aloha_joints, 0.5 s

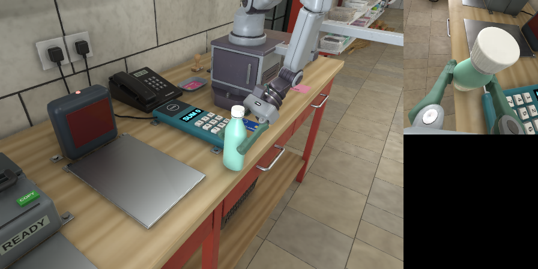R joints -50 64 128 -119 58 13, 358 177 75, 75 -25 -61, -31 -95 1, 57. Camera 844 437 466, -66 -49 -57, -60 80 1
[-0.873, 1.123, 2.235, -2.081, 1.013, 0.227, 0.57]

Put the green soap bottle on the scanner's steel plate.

[-0.874, 0.996, 2.300, -2.045, 0.982, 0.162, 0.29]
